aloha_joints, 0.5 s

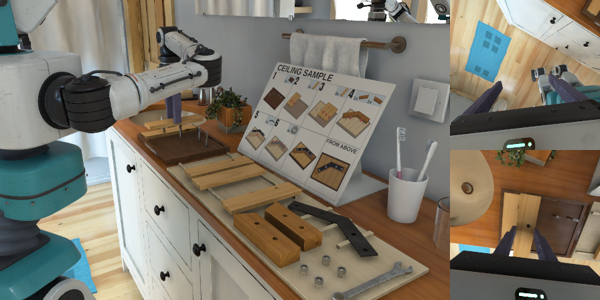R joints 95 21 -82 74 92 -101 88, 535 -110 85, 0 -1 -100, -57 -82 1, 49. L joints 155 68 -115 121 -51 108 -125, 290 300 223, 0 0 -100, 0 -100 0, 128. Torso joints 346. Base. Camera -497 -796 439, 84 41 -36, 43 -90 -1
[2.698, 1.182, -2.001, 2.115, -0.893, 1.890, -2.181, 1.00, 1.666, 0.369, -1.438, 1.297, 1.610, -1.762, 1.540, 0.38, 0.346, 0.000, 0.000, 0.000]

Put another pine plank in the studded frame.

[2.697, 1.183, -2.002, 2.117, -0.894, 1.889, -2.181, 1.00, 1.647, 0.376, -1.449, 1.311, 1.599, -1.737, 1.544, 0.30, 0.346, 0.000, 0.000, 0.000]
